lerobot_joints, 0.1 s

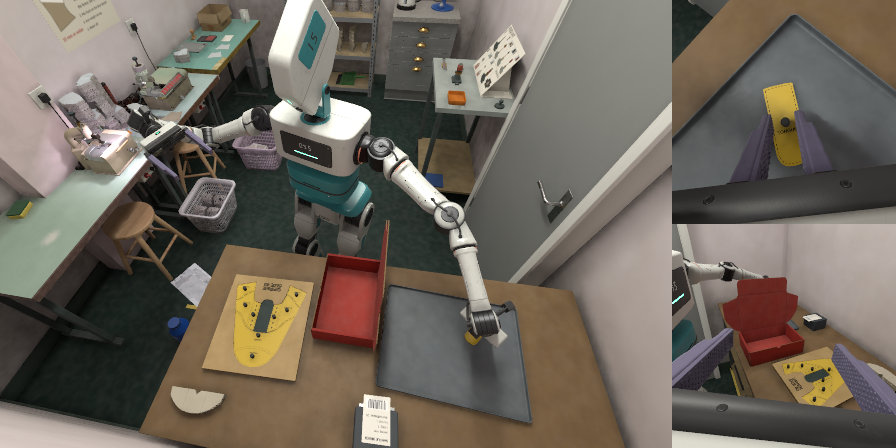R joints 28 59 15 99 -44 94 -38, 392 -278 428, 14 96 -23, 98 -16 -10, 128. L joints 74 67 -100 34 -96 86 125, 297 749 46, -41 18 -89, 41 91 0, 28. Torso joints 383. Base. Camera 843 507 1078, -54 -31 -79, -48 88 -2
{"right_j1.pos": 28.2, "right_j2.pos": 59.4, "right_j3.pos": 14.8, "right_j4.pos": 98.8, "right_j5.pos": -44.4, "right_j6.pos": 93.7, "right_j7.pos": -38.4, "right_grip.pos": 100, "left_j1.pos": 74.2, "left_j2.pos": 67.3, "left_j3.pos": -99.9, "left_j4.pos": 34.0, "left_j5.pos": -95.7, "left_j6.pos": 86.1, "left_j7.pos": 124.8, "left_grip.pos": 22, "t1.pos": 382.6, "forward.pos": 0.0, "left.pos": 0.0, "turn_left.pos": 0.0}

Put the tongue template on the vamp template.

{"right_j1.pos": 28.2, "right_j2.pos": 59.4, "right_j3.pos": 14.8, "right_j4.pos": 98.8, "right_j5.pos": -44.4, "right_j6.pos": 93.7, "right_j7.pos": -38.4, "right_grip.pos": 100, "left_j1.pos": 71.8, "left_j2.pos": 66.1, "left_j3.pos": -99.6, "left_j4.pos": 31.7, "left_j5.pos": -94.4, "left_j6.pos": 84.4, "left_j7.pos": 123.9, "left_grip.pos": 22, "t1.pos": 382.7, "forward.pos": 0.0, "left.pos": 0.0, "turn_left.pos": 0.0}
